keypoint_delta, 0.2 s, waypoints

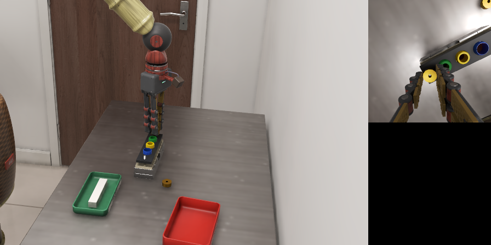R -54 655 1286, 1 100 0, -55 0 -83, 24. Camera 747, 2 45 90, 100 -5 0

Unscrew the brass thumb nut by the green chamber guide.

R501500499490499521509499481
